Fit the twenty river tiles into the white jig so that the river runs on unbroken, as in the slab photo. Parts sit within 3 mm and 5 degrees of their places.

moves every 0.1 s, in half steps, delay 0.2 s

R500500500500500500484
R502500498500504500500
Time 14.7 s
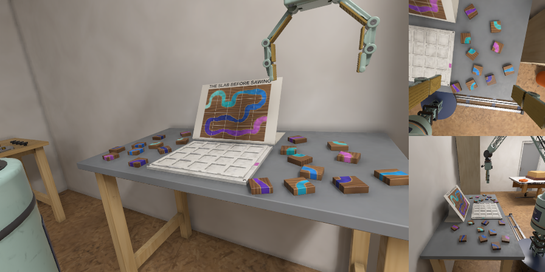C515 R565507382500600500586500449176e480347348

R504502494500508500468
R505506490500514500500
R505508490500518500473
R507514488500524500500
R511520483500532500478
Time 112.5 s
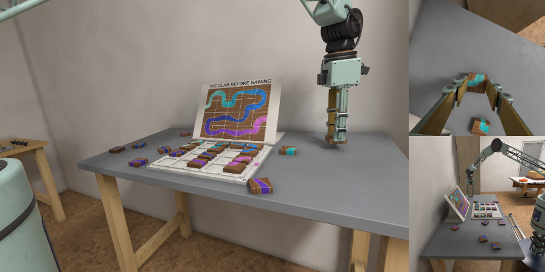C515 R607555427501600501483501401050e520402381

R410488519498434502500
R400494521498434504500
R398498524498432504500
R398500526498432504500
R398500526498434504500
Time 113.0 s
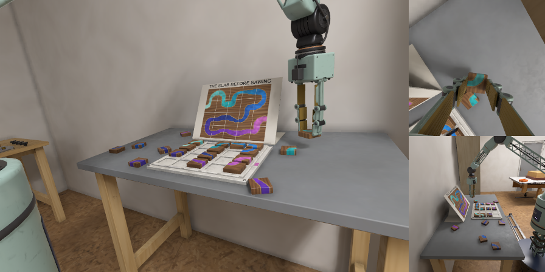C515 R582551432502600500544500410050e507387385

R400500527500434504500
R399498530500434504500
R401500531500434504500
R401500533498434504500
R401500535498434504500
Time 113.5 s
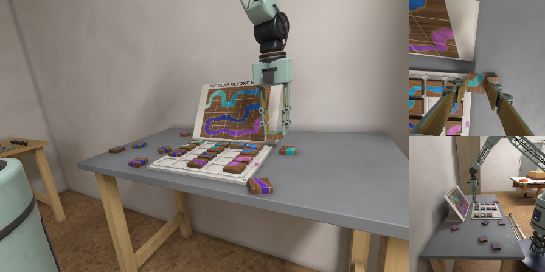C515 R554551439502600500589498455050e492377391

R403500539500432504500
R403498539500432504500
R403500539500434504500
R405500541500434504500
R406500543500434504500
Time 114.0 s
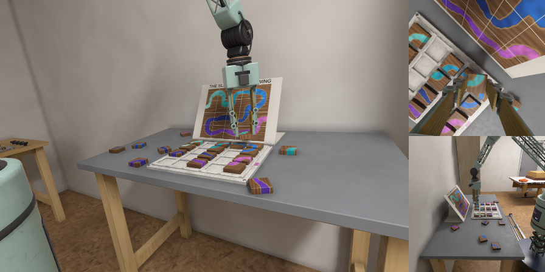C515 R527551449502600500598498518050e478371400

R406500543500434504500
R413504542500434504500
R425506538502436504500
R444514530502446504500
R460520521502458504500
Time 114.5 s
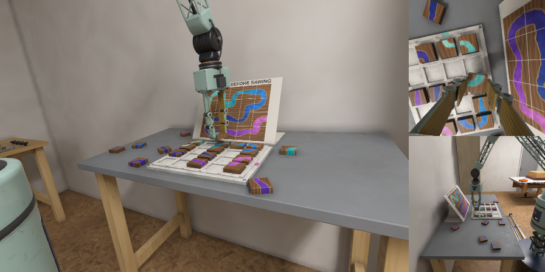C515 R503552460501600499568500573050e464368408

R477520514502474502500
R487514507502488502500
R496506504
R500502502
hold
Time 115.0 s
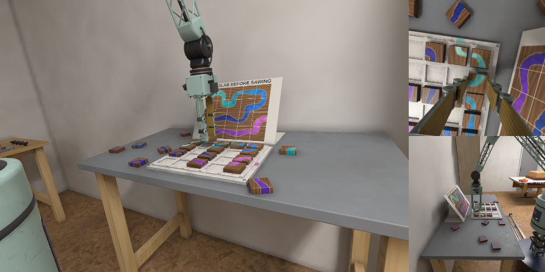C515 R497556463500600500550500586050e462370412

hold
R500512500
R500522500
R500524502
R500516500
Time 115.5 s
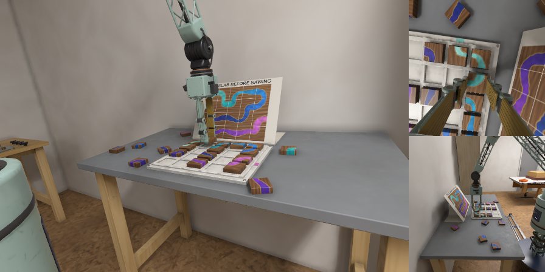C515 R497558463500600500551500586050e463372413

R500512500
R500508500500500500515
hold
R500502500
hold
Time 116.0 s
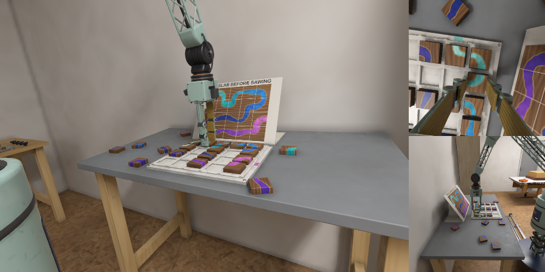C515 R497561463500600500551500586057e464374415

hold
hold
R500480500
R500462500
R500452500
R500456500
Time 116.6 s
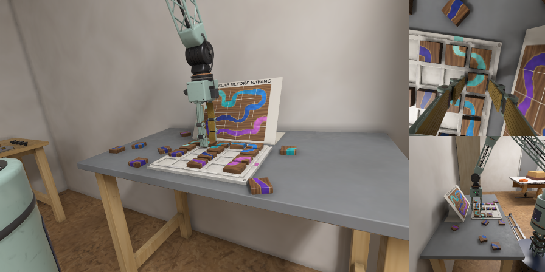C515 R497558463500600500551500586066e463371413

R500454500
R500456500
R500474502
R500492500498500500500
hold
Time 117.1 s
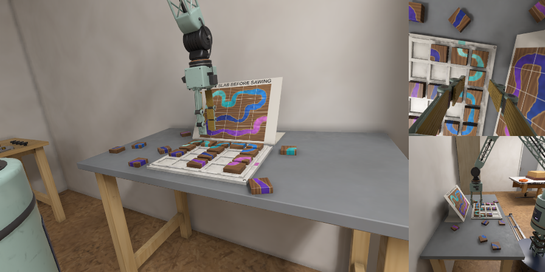C515 R497546463500600501551499586066e459364407

hold
hold
R500502500 B500504500
B500512500
B500522500
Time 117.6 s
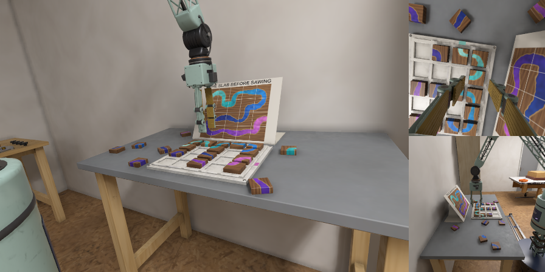C515 R497546463500600500551500586066e458365408

B500530500
B500538500
B500545500
B499551501
B499556501
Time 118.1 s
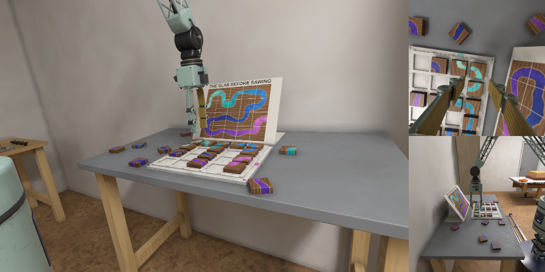C515 R484546471500600500551500586066e443365417

B500560500
B500563500
B500564500
B500565500
B500565500
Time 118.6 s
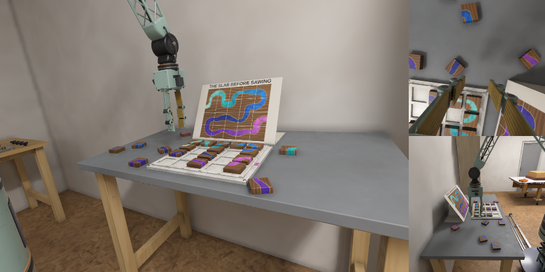C515 R456546488500600500550500586066e415365434

B500563501
B499560501
B499556500
B500551500
B501544500
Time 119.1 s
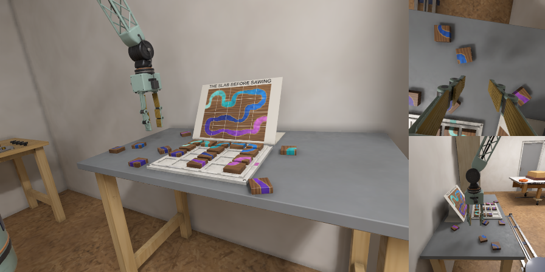C515 R426546505500600500550500586066e385365451

B500537500
B499530500
B500522500
B500514500
hold
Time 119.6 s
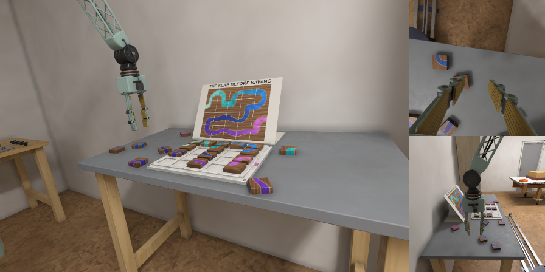C515 R408546516501600500550500586066e369365461

hold
hold
hold
hold
R500502496500498500500
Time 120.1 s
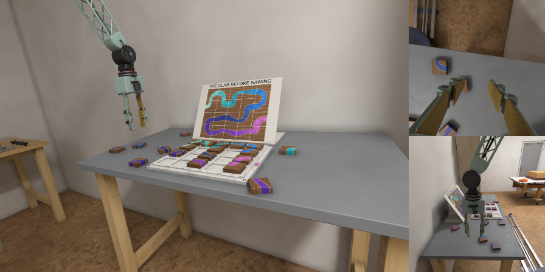C515 R406546517500600500550500586066e368365461

R504510474500490500500
R508522452500480500500
R511532437500472500500
R511538435500468500500
R508536446500474500500
